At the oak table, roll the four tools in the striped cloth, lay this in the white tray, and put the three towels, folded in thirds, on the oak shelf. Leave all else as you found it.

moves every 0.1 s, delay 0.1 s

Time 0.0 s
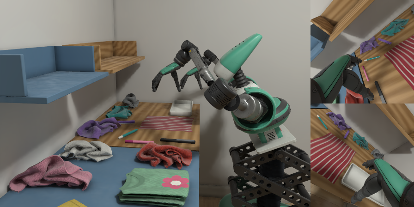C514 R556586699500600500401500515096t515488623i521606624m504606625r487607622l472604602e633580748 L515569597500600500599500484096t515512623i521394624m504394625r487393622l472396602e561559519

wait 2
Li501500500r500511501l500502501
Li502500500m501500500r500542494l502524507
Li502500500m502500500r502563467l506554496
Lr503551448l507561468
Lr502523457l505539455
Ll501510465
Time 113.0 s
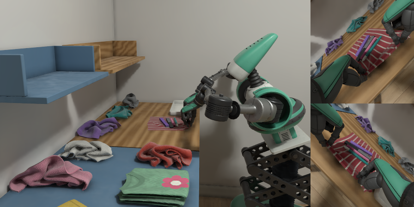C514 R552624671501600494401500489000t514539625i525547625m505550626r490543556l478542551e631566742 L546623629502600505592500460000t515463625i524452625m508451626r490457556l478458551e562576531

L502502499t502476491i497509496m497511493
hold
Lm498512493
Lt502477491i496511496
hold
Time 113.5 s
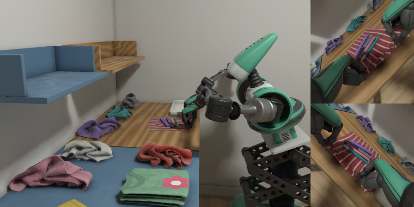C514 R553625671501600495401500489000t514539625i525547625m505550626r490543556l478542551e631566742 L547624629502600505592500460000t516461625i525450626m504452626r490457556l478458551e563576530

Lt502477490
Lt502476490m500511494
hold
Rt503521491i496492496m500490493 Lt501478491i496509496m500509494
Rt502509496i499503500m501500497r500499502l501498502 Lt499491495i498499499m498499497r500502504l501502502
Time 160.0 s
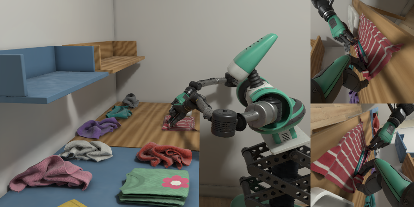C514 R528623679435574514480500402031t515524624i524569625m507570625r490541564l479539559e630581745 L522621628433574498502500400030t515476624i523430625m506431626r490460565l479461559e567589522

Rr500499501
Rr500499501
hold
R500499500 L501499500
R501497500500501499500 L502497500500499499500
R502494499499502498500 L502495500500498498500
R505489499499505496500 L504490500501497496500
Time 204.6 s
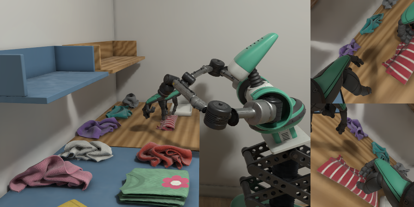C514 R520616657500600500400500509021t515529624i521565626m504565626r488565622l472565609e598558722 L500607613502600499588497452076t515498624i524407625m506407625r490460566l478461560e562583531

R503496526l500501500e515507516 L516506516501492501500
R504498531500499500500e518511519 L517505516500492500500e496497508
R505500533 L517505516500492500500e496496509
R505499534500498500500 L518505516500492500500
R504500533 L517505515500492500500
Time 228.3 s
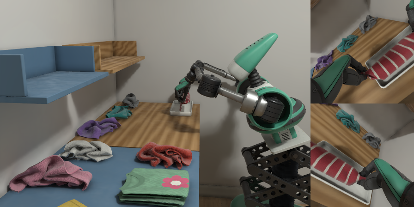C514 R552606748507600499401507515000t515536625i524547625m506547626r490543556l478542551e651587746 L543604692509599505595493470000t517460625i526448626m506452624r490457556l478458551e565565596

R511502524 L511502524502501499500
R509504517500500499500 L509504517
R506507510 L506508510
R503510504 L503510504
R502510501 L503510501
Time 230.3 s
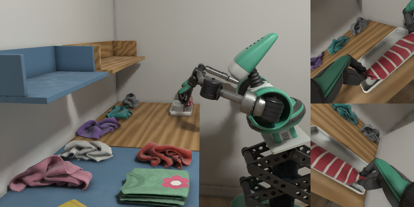C514 R557614760509600499402509515000t515536625i524547625m506547626r490543556l478542551e655592745 L549612704513599511593491465000t517460625i526448626m506452624r490457556l478458551e568571604

R498508502 L497508501506504497500
R496508502 L496507500504503498500
R495507502 L495507500
R494506501 L493506501501500499500
R494505500500500499500 L493506501
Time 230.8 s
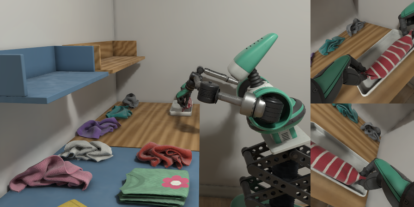C514 R556618761509600499402509515000t515536625i524547625m506547626r490543556l478542551e655592745 L548616705518597518591491459000t517460625i526448626m506452624r490457556l478458551e564574600

R493505501 L494506501
R493505501t505539480 L493505500
R493506501 L493505500
R493505501500500500500 L493506501500500499500
R493505501500500499500 L493506501
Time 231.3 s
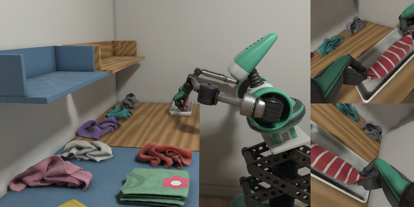C514 R552621761510600499402510515000t515536625i524547625m506547626r490543556l478542551e652590746 L544619705519597518591490459000t517460625i526448626m506452624r490457556l478458551e564577600

R493505501 L493505501
R493505501 L493505500499500500500
R493505501500500500500 L493505501
R493505501 L493505501500500499500
R493505501500500499500 L493505501
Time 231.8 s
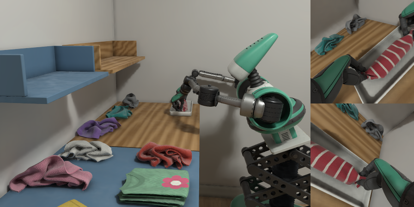C514 R549624762511599499402511515000t515536625i524547625m506547626r490543556l478542551e649587746 L540622706520597517590489459000t517460625i526448626m506452624r490457556l478458551e565579602

R494504500 L495504500
R496503500 L497503500
L498501500
hold
hold
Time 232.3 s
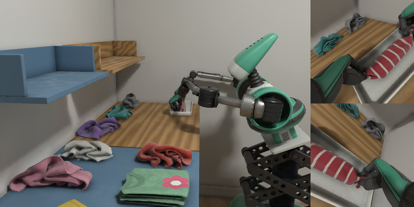C514 R546627762512599499402512515000t515536625i524547625m506547626r490543556l478542551e646585746 L537625706521596517590488459000t517460625i526448626m506452624r490457556l478458551e565580603

hold
R501501500500500501500 L501502499500500501500
R502502500 L502503499
R502502500500500501500
hold
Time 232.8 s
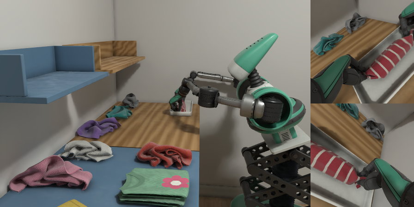C514 R546627762511599499402511515000t515536625i524547625m506547626r490543556l478542551e647586746 L537625706520597517591489459000t517460625i526448626m506452624r490457556l478458551e565581603

hold
Rt505538481 Li492521491m498513492
Rt503528487i497492496m499492493r500499502l500499501 Lt502475488i495512494m499505495r500501502l500501501
Rt501505496i500509501m500509498r500499503l501499502 Lt499498497i499494500m500489500r500501503l501502506
Rt500489499i500520501m501522501r500498508l501498507 L501500500t499515499i499484499m500479501r500502508l501502505
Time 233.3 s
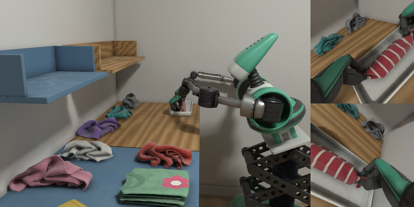C514 R546627762510599499402510515000t515536625i524548625m505548625r490543556l478542551e647586746 L538625706520596518591489459000t516460625i526448626m506452624r490457556l478459551e565581603

Rt500484500i500519500m502522501r500499505l501499505 Lt498520500i499485499m500478502r500502507l501501507
Rt500483501i499521499m501516501l500499503 L500500500t499519501i498484498m500483501
R500501500t500493501i498517499m500506500r500500502l500500502 Lt499508500i498489498m500488501r500501503l500500502
Rt500499500i498513499 Lt500501501i498493499m500491502l500500501
Rr500500502
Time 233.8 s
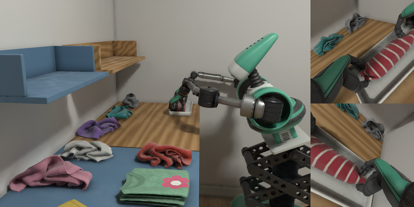C514 R546627762510599499402510515034t515522624i523572624m506571625r490541563l478540557e648586746 L538625706520596518590489459034t515478624i523427624m506430624r490460565l479461559e565581602

Rt500505500i500507501r500499502l501499501 Lt500499500i501503501
Rt501511498i501498501m500497499r500499501l501500500 L499502500500500500500t501488497i501502500m500501500r500500499l501500499
Rt502521495i501491501m500492498r500500498l501500498 Lt502476493i500508499m500508498r500500497l501500497
Rt503528490i500485499m500486495 Lt503470489i499512498m499513496
Rt502519493m500490497r500500497l501500497 Lt502479492r500500497l501500497
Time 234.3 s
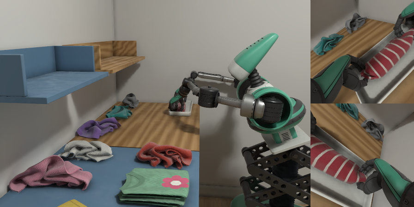C514 R546627762510599499402510515023t516534622i523575624m506568624r490540565l479539558e648586746 L538625706519597518591490459022t516466622i523428624m506431624r490460565l479461558e565581602

Rt500505499i500495499m500496499r500500497 Lt500497500i500504500m500504500r500500497l501499497
Rt499495504i500500501m500500502l500500498 Lt499509505i500498501m501499502
Rt498491505i500502501m500501502r500500497l500500498 Lt498511506i500497501m501497503r500500497l500500498
R500498500t498492504l500500498 L500498500t499509504m500498502r500499497l500500498
R500497501t499494502i501502501r500501497l500501498 L500496499t499506503i501498501
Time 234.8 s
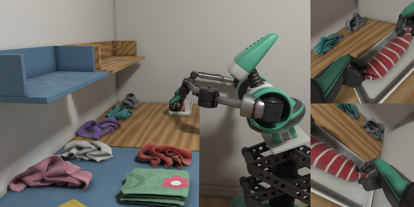C514 R546627762510599499402510515003t517545621i523565624m506560623r490540561l479540555e648586746 L538626706519597518591489459005t516456620i523435624m506438623r490460560l479460554e565581602

R500493502r500501499 L500493497t500504502m500499501l500499499
R501489503t500497501i501501501m500501501r500501500l500501501 L500489495t500503502r500499500l500499501
R501485502t500497501i500501500r500501502l500500502 L499485495500500501500t500508502i500501501m500498501r500500504l500501504
R502482501500500501500r500500503l500499503 L500482496499501502500t500513501i500498501m500493501r500501505
R502479500 L500479497498501502500t500512500i500497500e502486500
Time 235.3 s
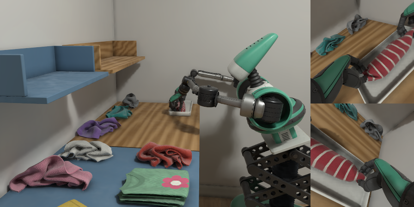C514 R547623763511599499402511515012t515538623i524568625m506561625r490541559l478541554e647585746 L537621705519597518591490459015t515465624i524433625m506436625r490459559l478460554e564579601

R502477500500500501500r500499502l501499502 L500477497498500502500r500500502l500500502e503484501
R502476499500500502500r500500502 L500476497498500502500r500500502
R501476498t500495501i500499501m500502501r500499504l501500504 L500476497498500503500r500500502l500500502
R502480497500500501500t500488501i500501501m500508501r500499503l500500502 L498479490498500503500r500500502
R501483495501500501500t500488500i500502500m500508500r500500502l500500502 L493483481497500503500
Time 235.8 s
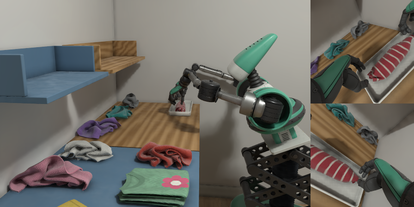C514 R547612763508600499401508515015t515536624i523568625m506562625r490540564l479539557e647584746 L537610703515598514591492459031t515476624i524430625m506430626r490460564l478461558e565572601

R500487492501500502500t500491500r500500501 L488487470497500503500l501500501
R499490491t500496500 L485490462497501503500
R499492490500500501500m500501500 L483491458497501502500e487493463
R499492490500500501500 L483491457497500502500e490491462
R499492490500500502500 L483491457497500503500
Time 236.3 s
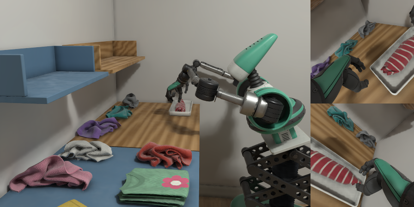C514 R547605760505600500401505515032t515523624i523570625m506570625r490540566l479539559e647584746 L531603687509599509591495458032t515476624i524430625m506430626r490460566l479461559e560568588

R499493490500500502500 L484493458496500503500
R499492490 L483492458496500503500
R499492490500500501500 L483491458497500503500
R499492490500500502500 L483491458497500503500e499496467
R499493490 L484492459497500502500e501495469
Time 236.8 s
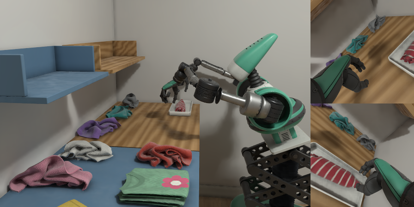C514 R546602755503600500401503515032t515523624i524570625m506570625r490540566l479539559e647583746 L522599667504600504591498459032t515476624i524430625m506430626r490460566l479461559e557566569

R500494492500500501500 L488494466497500502500
R500496495501500501500 L492496477
R500498498 L495498488499500501500
R500499499
hold
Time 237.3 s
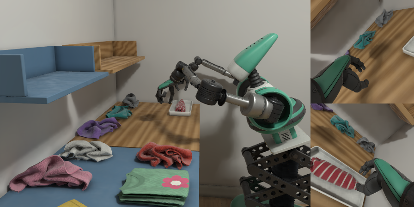C514 R546599751500600501401500515032t515523624i524570625m506570625r490540566l479539559e647583746 L515596649500600501591500459032t515476624i524430625m506430626r490460566l479461559e557565557

hold
L499499496
L498499490500500501500
L496499480500498502500
L493499470501497503500
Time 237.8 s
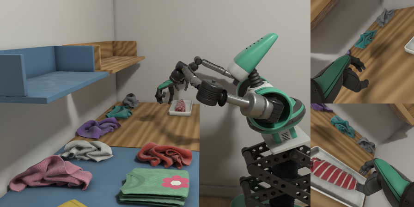C514 R546599751500600500401500515032t515523624i524570625m506570625r490540566l479539559e647583746 L514596646499600500591501459032t515476624i524430625m506430626r490460566l479461559e557565555

L491500462502497504500
L490500458502497505500e509504463
L489500457501496505500e512504462
R500499500 L490499458501496504500e513505465
L490499458501497504500e514506467
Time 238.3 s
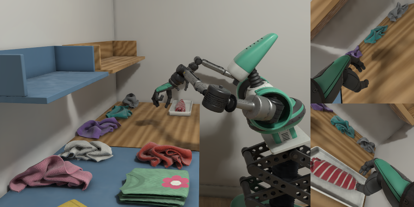C514 R546599751500600500401500515032t515523624i524570625m506570625r490540566l479539559e647583746 L509596628491600503593509464032t515476624i524430625m506430626r490460566l479461559e561568537

L490500457501497505500
L489500457501496505500
L489499457502496505500
L490499457502496504500
L490500458501496504500
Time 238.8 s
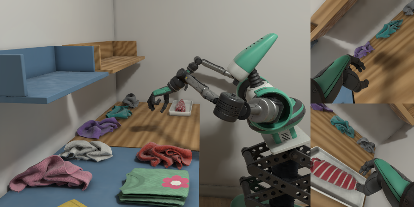C514 R545599751500600500401500515032t515523624i524570625m506570625r490540566l479539559e647583746 L503596604482598505594519471032t515476624i524430625m506430626r490460566l479461559e570572520

L490500461501497504500e520507477
L492500466501497504500e519505480
L495500475501498503500e514502487
L497500486e508503492
L498499494
